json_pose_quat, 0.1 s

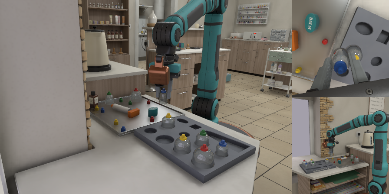R 514 299 852, 0 -1 -100, -74 67 -1, 32. Camera 903 1016 1096, -38 -87 -30, -92 40 2
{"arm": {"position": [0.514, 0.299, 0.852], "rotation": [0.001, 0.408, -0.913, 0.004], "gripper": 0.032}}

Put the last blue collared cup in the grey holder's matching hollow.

{"arm": {"position": [0.505, 0.368, 0.845], "rotation": [0.000, 0.407, -0.914, 0.000], "gripper": 0.001}}
